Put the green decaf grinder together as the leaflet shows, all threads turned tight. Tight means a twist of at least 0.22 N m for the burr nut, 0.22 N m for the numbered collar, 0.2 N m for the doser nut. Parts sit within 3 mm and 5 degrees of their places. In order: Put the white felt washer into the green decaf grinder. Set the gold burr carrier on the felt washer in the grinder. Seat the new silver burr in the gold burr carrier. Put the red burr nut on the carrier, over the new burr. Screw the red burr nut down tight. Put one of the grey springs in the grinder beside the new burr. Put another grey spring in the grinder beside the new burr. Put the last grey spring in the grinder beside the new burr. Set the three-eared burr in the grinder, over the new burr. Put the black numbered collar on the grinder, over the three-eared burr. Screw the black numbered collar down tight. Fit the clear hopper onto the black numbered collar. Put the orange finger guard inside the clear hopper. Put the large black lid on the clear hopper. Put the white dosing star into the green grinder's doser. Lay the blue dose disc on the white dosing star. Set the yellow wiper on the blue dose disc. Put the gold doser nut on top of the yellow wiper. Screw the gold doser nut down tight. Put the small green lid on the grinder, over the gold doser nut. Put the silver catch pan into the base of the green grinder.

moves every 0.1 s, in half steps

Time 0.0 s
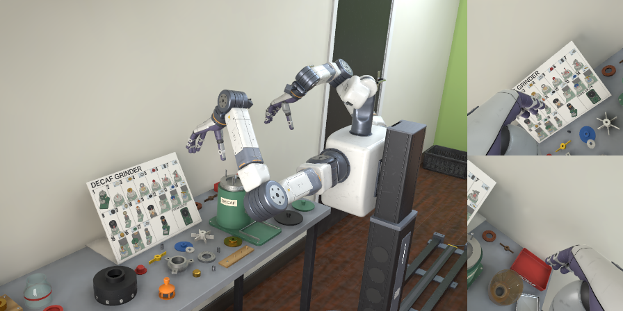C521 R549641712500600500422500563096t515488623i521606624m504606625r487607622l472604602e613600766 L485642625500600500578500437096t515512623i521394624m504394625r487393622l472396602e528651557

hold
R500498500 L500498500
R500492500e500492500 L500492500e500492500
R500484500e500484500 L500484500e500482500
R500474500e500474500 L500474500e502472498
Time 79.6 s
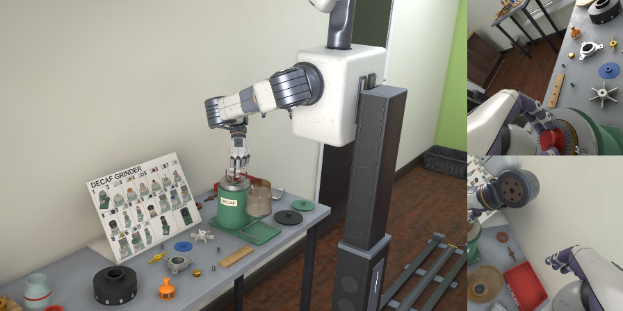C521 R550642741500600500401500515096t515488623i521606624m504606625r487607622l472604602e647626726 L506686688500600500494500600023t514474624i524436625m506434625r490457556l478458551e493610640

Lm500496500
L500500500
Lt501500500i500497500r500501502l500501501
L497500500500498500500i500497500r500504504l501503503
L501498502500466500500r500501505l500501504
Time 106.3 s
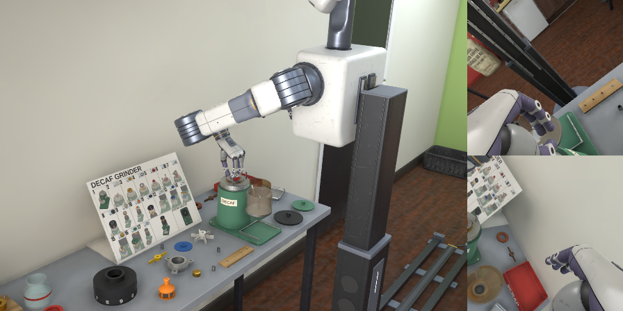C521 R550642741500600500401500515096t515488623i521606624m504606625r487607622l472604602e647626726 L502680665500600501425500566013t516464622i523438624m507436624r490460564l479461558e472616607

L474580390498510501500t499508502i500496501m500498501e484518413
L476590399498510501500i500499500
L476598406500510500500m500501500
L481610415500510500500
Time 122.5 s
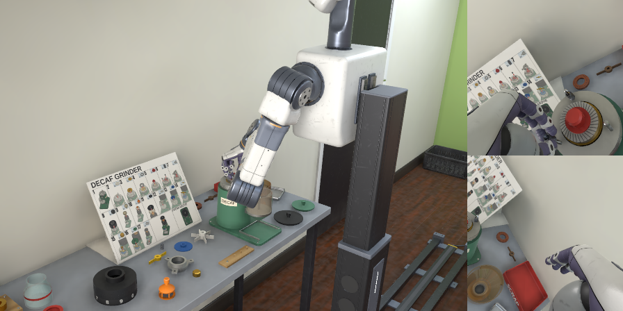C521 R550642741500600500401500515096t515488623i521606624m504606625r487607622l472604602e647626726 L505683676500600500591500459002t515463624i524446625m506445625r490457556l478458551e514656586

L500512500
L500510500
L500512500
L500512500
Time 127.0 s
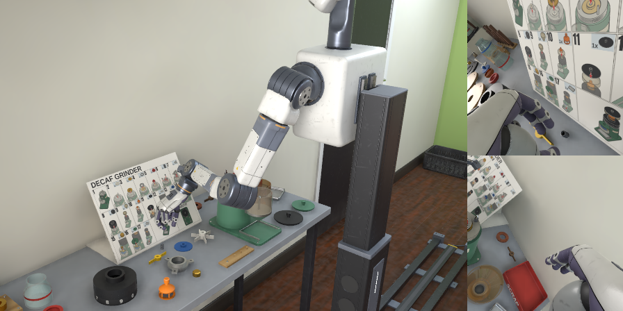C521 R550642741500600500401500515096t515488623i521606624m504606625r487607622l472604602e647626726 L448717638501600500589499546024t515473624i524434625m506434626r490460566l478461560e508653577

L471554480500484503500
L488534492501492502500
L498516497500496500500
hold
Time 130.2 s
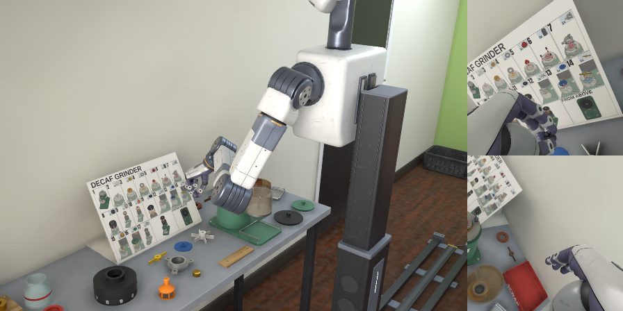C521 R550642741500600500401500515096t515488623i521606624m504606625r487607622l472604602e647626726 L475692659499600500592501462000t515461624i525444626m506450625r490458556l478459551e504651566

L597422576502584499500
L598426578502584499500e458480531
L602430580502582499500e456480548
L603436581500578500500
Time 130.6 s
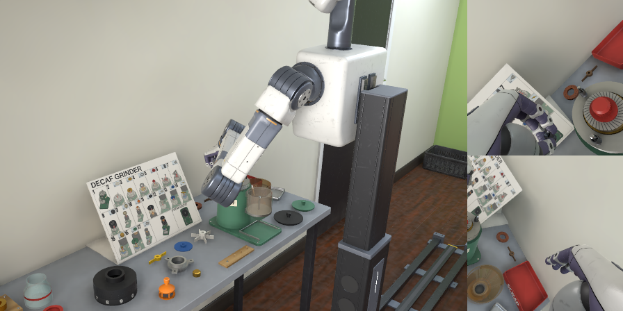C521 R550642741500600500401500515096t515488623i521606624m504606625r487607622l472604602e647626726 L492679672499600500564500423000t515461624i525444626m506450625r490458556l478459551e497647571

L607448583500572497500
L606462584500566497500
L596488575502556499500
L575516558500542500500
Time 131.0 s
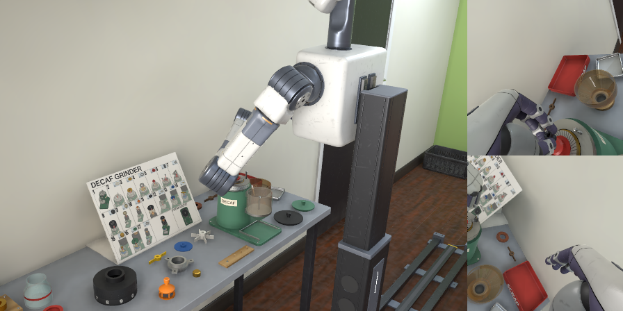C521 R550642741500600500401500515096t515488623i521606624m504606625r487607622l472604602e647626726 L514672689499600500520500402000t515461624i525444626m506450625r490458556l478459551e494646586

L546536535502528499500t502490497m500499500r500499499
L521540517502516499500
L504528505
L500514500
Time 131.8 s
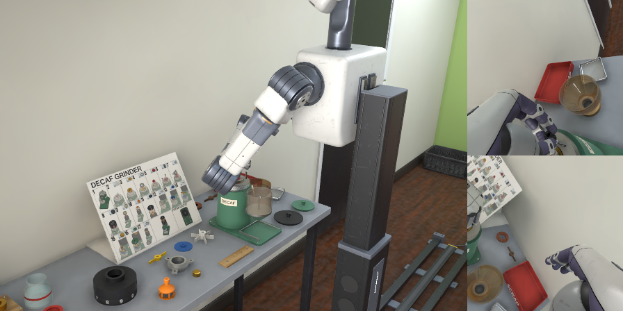C521 R550642741500600500401500515096t515488623i521606624m504606625r487607622l472604602e647626726 L518679692500600500510500401000t515461624i525444626m506449625r490457556l478458551e496646590

L497502497r500500501
L497504497499500498500
L499508498
L500510500
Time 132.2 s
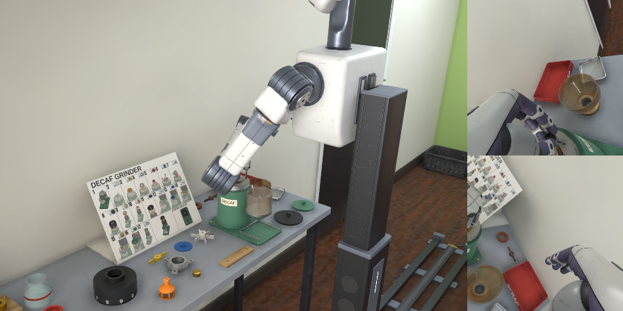C521 R550642741500600500401500515096t515488623i521606624m504606625r487607622l472604602e647626726 L518680692501600500510500401000t515461624i525444626m506449625r490457556l478458551e496646589

L500512500
L500512500
L499512498
L500512500
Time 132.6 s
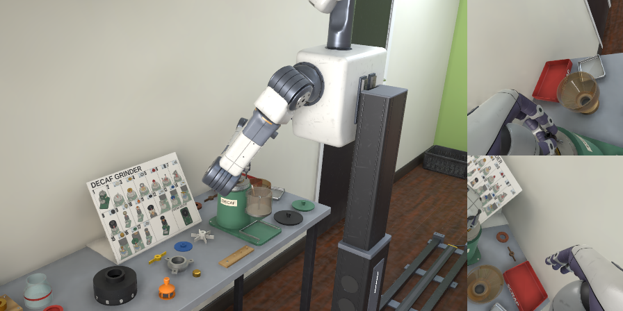C521 R550642741500600500401500515096t515488623i521606624m504606625r487607622l472604602e647626726 L518682691501600500510500401000t515461624i525444626m506449625r490457556l478458551e496647589

L500510500
L500510500
L500510500
L500512500
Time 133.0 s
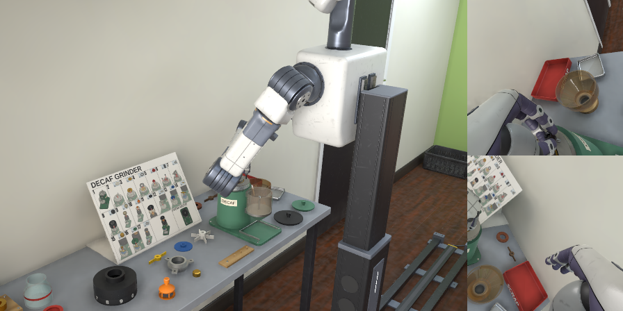C521 R550642741500600500401500515096t515488623i521606624m504606625r487607622l472604602e647626726 L518684691501600500510500401000t515462624i525445626m506449625r490457556l478458551e497647588

L500512500
L500512500
L500512500
L500510500
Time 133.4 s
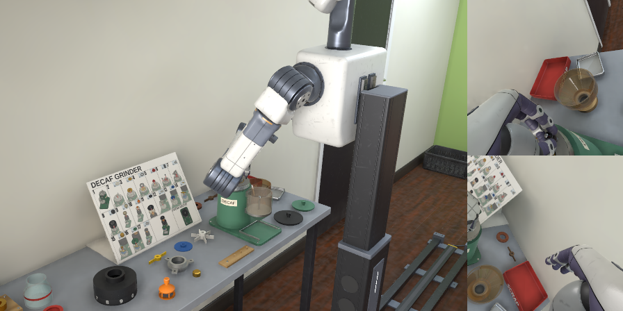C521 R550642741500600500401500515096t515488623i521606624m504606625r487607622l472604602e647626726 L518686691501600500510500401000t515462624i525445626m506449625r490457556l478458551e497648588

L501508502
L501506502
L501506502
L500504500e496496501
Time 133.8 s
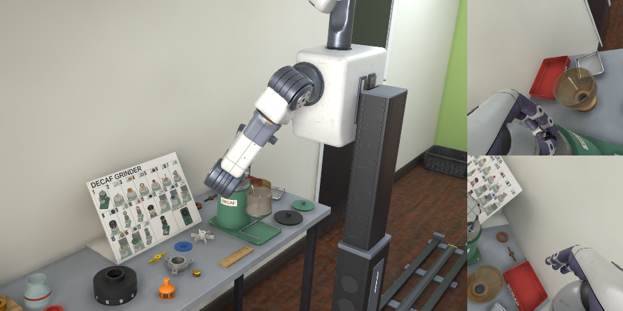C521 R550642741500600500401500515096t515488623i521606624m504606625r487607622l472604602e647626726 L518688691501600500510500401000t515462624i525445626m506449625r490457556l478458551e498648588

hold
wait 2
Lt501496499i499504498m500499500
Lt500501500i500501500m500500499
Lt500502500i500498500m500498500
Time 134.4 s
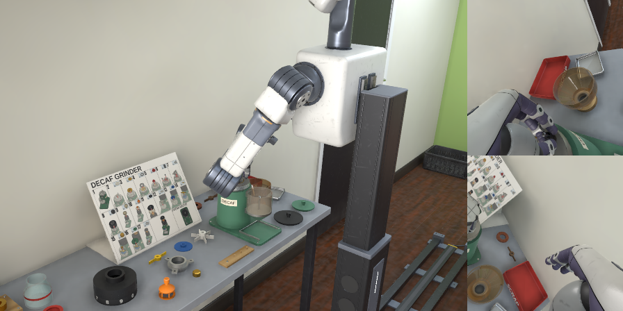C521 R550642741500600500401500515096t515488623i521606624m504606625r487607622l472604602e647626726 L518688691501600500510500401001t515462624i525444626m506449624r490457556l478458551e497647588

Lt500504500i500496500m500495501
Lt500509500i500490499m500487501r500501502l500501501
Lt500507500i499491499m500485501r500501504l500501504
Lt500504500i499495499m500491500l500501503
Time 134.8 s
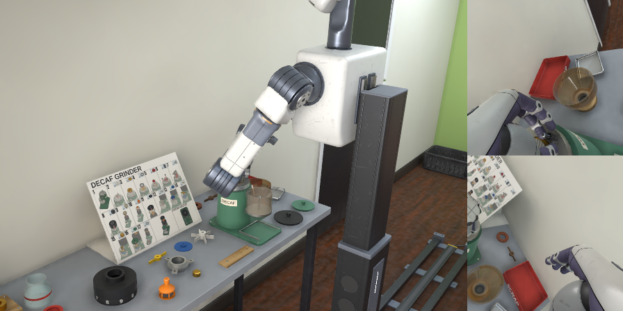C521 R550642741500600500401500515096t515488623i521606624m504606625r487607622l472604602e647626726 L518688691501600500510500401014t515468624i525438626m506441625r490458558l478459552e497647588

Li499500500m501498500r500503504l501501505
Lr500502504l501501504
Ll501501504
Lr500500502l500500502
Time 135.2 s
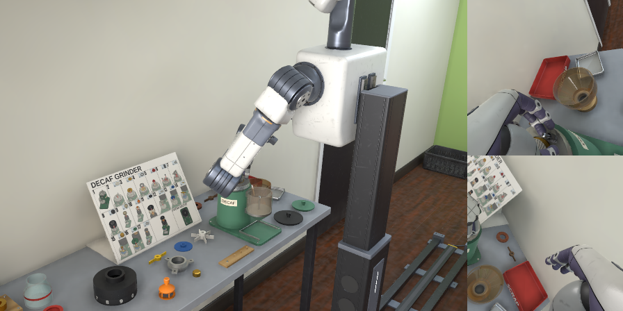C521 R550642741500600500401500515096t515488623i521606624m504606625r487607622l472604602e647626726 L518688691501600500510500401020t515471624i524436625m507436625r490461563l479461557e497647588

Lr500500502l500500502
L500490500l500500501
L500470500r500499501
L496444495500504500500t500512500i500487500m500487500r500499501
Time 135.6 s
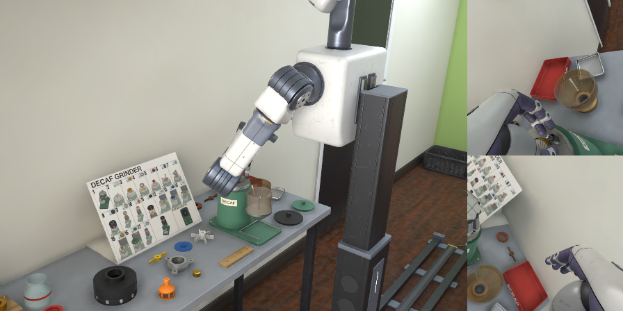C521 R550642741500600500401500515096t515488623i521606624m504606625r487607622l472604602e647626726 L518686691501600500510500401020t515471624i524436625m507436625r490460565l479461560e497647588

L490426488498512501500t500524500i500475500m500475500
L475430466498524501500t500523500
L457452437500534500500
L439484411500546500500
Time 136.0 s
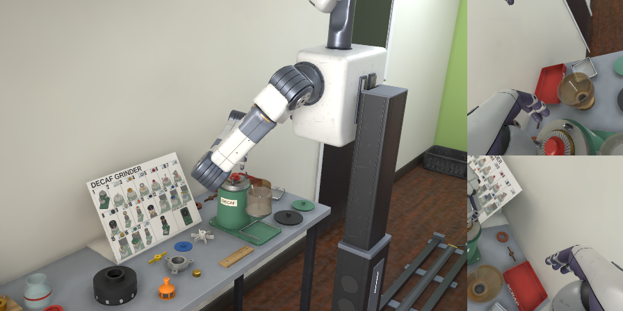C521 R550642741500600500401500515096t515488623i521606624m504606625r487607622l472604602e647626726 L512673683500600500493500400068t515495624i524412625m507412625r490460566l479461560e488641584

L430510397500554500500
L427532392499562498500t500485500i500512500m500512500
L427544392500566497500t500486500
L428552397500568497500t500503500i500497500m500497500
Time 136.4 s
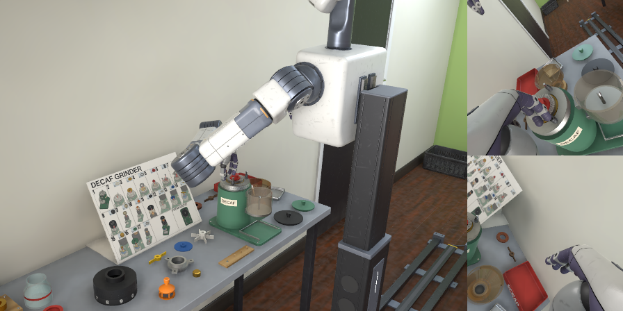C521 R550642741500600500401500515096t515488623i521606624m504606625r487607622l472604602e647626726 L498679662500600500453500412047t515484624i524421625m507421625r490460566l479461560e477628563

L430556400500570500500
L430560400500574500500
L433562400500574500500
L433566400500576500500
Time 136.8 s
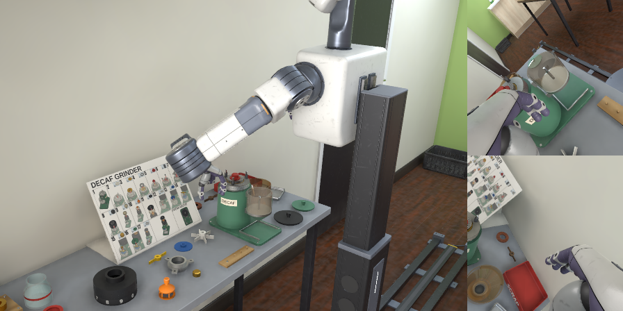C521 R550642741500600500401500515096t515488623i521606624m504606625r487607622l472604602e647626726 L485690643500600500417499444069t515495624i524411625m507411625r490460566l479461560e475621555

L437570405500574500500
L435574406500574500500
L437576409500572500500
L439578411500568500500
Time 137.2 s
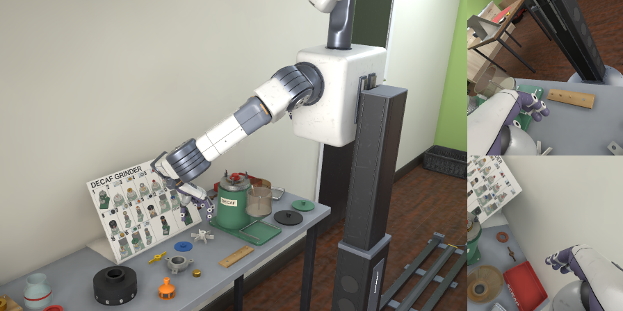C521 R550642741500600500401500515096t515488623i521606624m504606625r487607622l472604602e647626726 L472705624500600501401500489070t515496624i524411625m507411625r490460566l479461560e474622557

L440582412498562501500
L445584419498556501500
L452584428498548501500
L465574446498536501500
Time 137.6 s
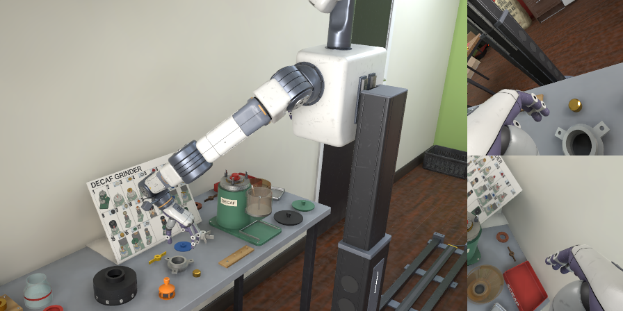C521 R550642741500600500401500515096t515488623i521606624m504606625r487607622l472604602e647626726 L462720609501600500403501524070t515496624i524411625m507411625r490460566l479461560e475626564

L479558468500526503500
L490534488500514503500
L498516497
hold
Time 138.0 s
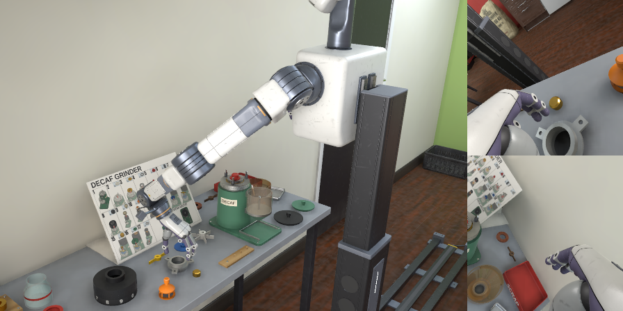C521 R550642741500600500401500515096t515488623i521606624m504606625r487607622l472604602e647626726 L460727606500600500405500532070t515496624i524411625m507411625r490460566l479461560e476629569

hold
L500500500
L499502498
L499514498
L499528498502502499500t500495500i500505500m500505500
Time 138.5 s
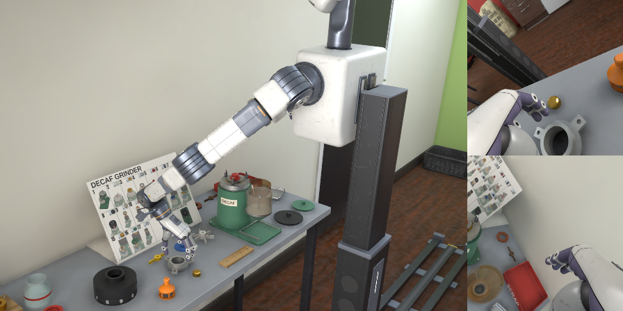C521 R550642741500600500401500515096t515488623i521606624m504606625r487607622l472604602e647626726 L460728606500600500405500532070t515496624i524411625m507411625r490460566l479461560e477629569

L500534500
L499528498t500495500i500505500m500505500
L500518500t500495500i500505500m500505500
Lt500495500i500505500m500505500
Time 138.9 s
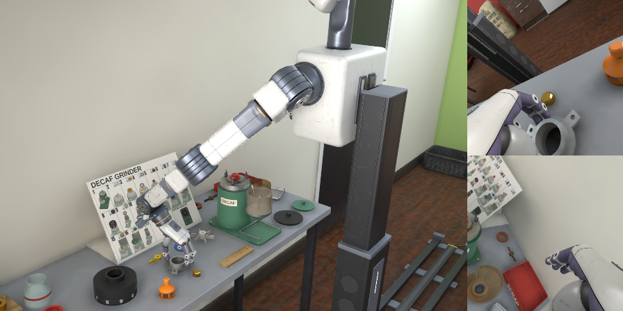C521 R550642741500600500401500515096t515488623i521606624m504606625r487607622l472604602e647626726 L460733606500600500406500533056t515489624i524418625m507417625r490460566l479461560e479632574

Li500505500m500505500
L500500500t500501500i500501500m500505500
Lt500496500i499502500m500502500
Lt501486499i499506499m499505499r500500498l500500498
Lt502477497i499510499m499508498r500500497
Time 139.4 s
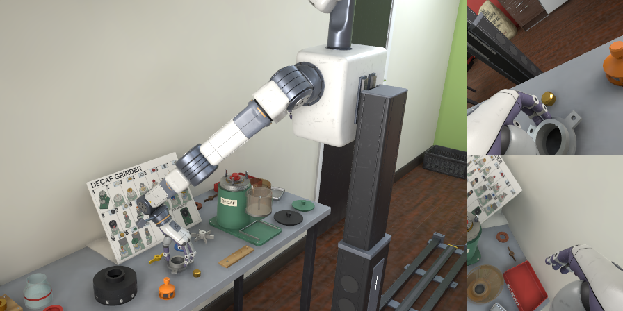C521 R550642741500600500401500515096t515488623i521606624m504606625r487607622l472604602e647626726 L460733606500600500406500533054t515489624i524420626m507420625r490460566l479461560e479632574

Lt502476496i499511499m499510498l501500497
Lt502476495i499513498m500511497r500500497
Lm500512497r500500497l501499497
L500492500
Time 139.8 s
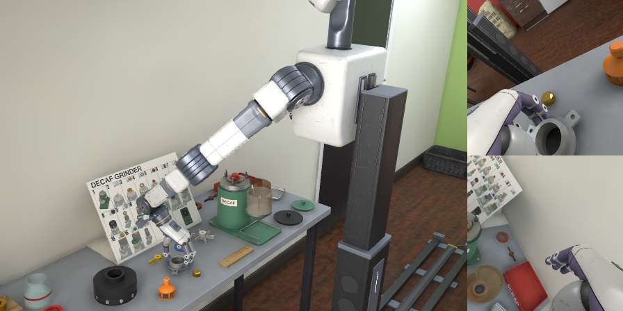C521 R550642741500600500401500515096t515488623i521606624m504606625r487607622l472604602e647626726 L460733606500600500405500533051t515486624i524420625m506420625r491460562l479461556e479632574

L503478503500496500500t501476496m500511498r500500497l500500498e488484482
L507456515500488500500l500500498
L518434532500476500500r499500497l500500498
L531416555500462500500
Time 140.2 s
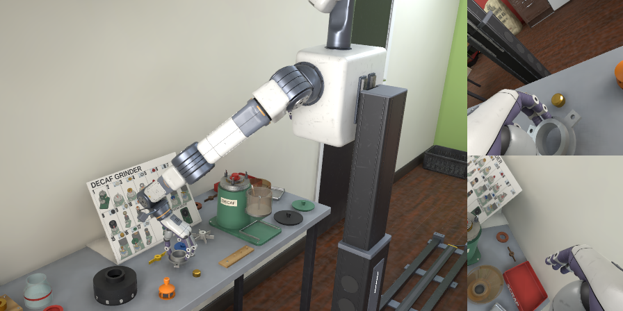C521 R550642741500600500401500515096t515488623i521606624m504606625r487607622l472604602e647626726 L461726608500600500403500525051t515486624i524421625m506421625r490460559l479460553e476628568

L542406572500448500500r500499498l500499498
L548404582500440500500
L552408587500434500500
L553412591502428499500r499499499l500499499e497482464
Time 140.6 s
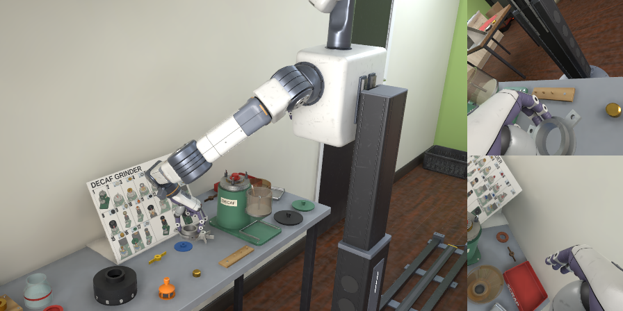C521 R550642741500600500401500515096t515488623i521606624m504606625r487607622l472604602e647626726 L470708623499600500401499488051t515486624i524421625m506421625r491459557l479459551e475624559

L554414593502424499500e498482468
L554416593500422497500e500486474
L554420593500422500500t501476495r500498499e501492482
L556424596500420500500e499496493
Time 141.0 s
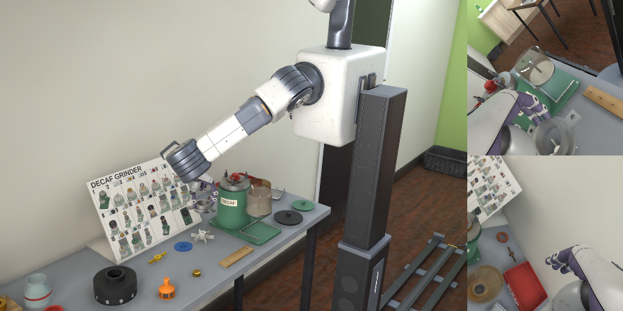C521 R550642741500600500401500515096t515488623i521606624m504606625r487607622l472604602e647626726 L479694639500600500416500446051t515486624i524421625m506421625r490458556l478458551e475621554

L556424596502422499500
L558428597502422499500
L557432600502424499500
L562436606502426499500
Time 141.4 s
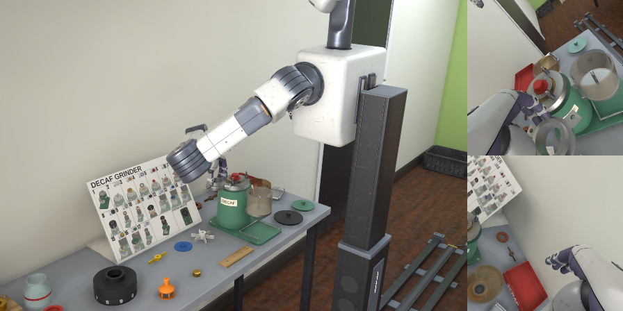C521 R550642741500600500401500515096t515488623i521606624m504606625r487607622l472604602e647626726 L490680658499600500454499411050t515486624i524421625m506420625r490457555l478458551e475623558

L561442608500430500500
L562454606500438500500
L556474599500446500500
L544506577500456500500
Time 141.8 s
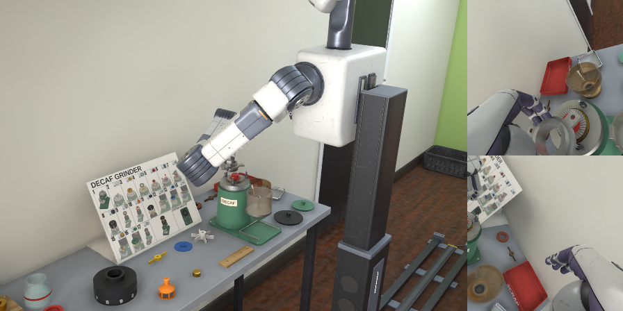C521 R550642741500600500401500515096t515488623i521606624m504606625r487607622l472604602e647626726 L503670681500600500500500400050t514486624i524421625m506420625r490457555l478458551e480634578

L530536553500468500500
L516548526500482500500
L506542508501492502500
L500524497
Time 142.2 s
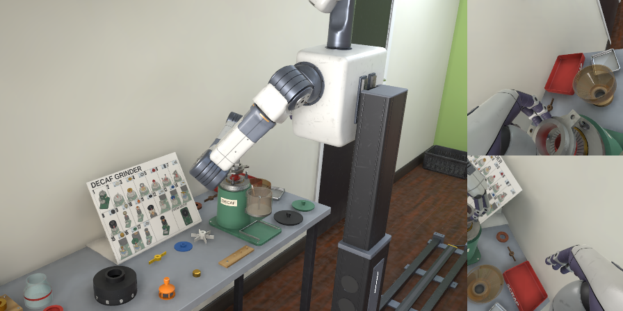C521 R550642741500600500401500515096t515488623i521606624m504606625r487607622l472604602e647626726 L507676688500600499515500401050t514486624i524421625m506420625r490457555l478458551e488641585

hold
L500500500
hold
hold
